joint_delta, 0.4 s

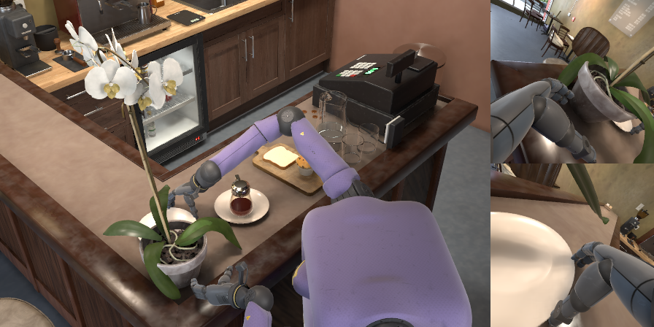R joints -42 129 21 96 73 -39 86, 559 -449 21, 8 9 -99, 84 -54 1, 83, tips 16 -11 104, 26 92 107, 7 92 107. L joints 67 19 -75 121 19 -69 149, 442 -97 79, 15 -93 -33, -92 -26 29, 83, tips 17 11 104, 26 -92 107, 7 -92 107. Torso joints 430. Camera 334 962 1237, 1 -81 -59, -100 1 -2

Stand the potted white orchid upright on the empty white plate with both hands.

R497508504504497493517500t500500500i500499500m500500500 Lt500500500i500500500m500500500
